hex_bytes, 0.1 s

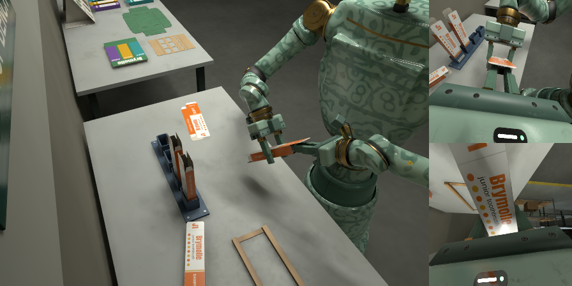R 179 697 677, 33 70 -64, 77 19 61, 52. L 232 619 636, -62 48 62, 77 20 61, 16. Base. Camera 847, -1 68 73, 100 2 0

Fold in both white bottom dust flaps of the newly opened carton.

8008008008008008008E28018027F9800800800DA9800800800
